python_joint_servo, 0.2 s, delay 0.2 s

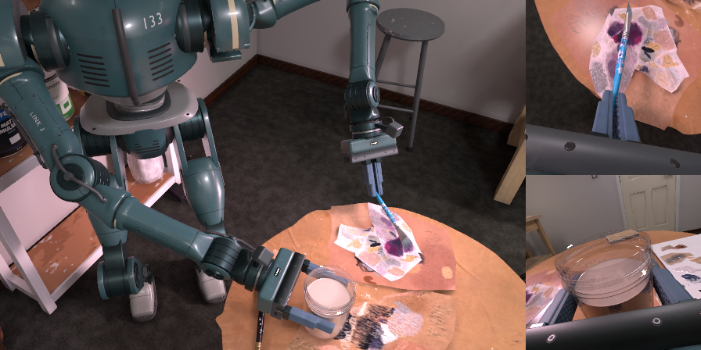R joints 55 -17 -77 36 -114 -9 -14, 605 264 70, 62 78 -9, 78 -62 0, 79. L joints 40 108 -78 123 -133 21 -130, 355 472 45, 60 1 -80, 3 -100 1, 4. Torso joints 299. Camera 963 26 746, -70 21 -68, 28 96 1
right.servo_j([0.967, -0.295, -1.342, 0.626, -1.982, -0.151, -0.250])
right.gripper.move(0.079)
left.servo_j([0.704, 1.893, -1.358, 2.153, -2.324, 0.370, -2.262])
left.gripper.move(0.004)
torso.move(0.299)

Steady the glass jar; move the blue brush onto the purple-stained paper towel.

right.servo_j([0.967, -0.295, -1.341, 0.626, -1.983, -0.152, -0.252])
right.gripper.move(0.075)
left.servo_j([0.734, 1.846, -1.434, 2.114, -2.432, 0.352, -2.188])
left.gripper.move(0.000)
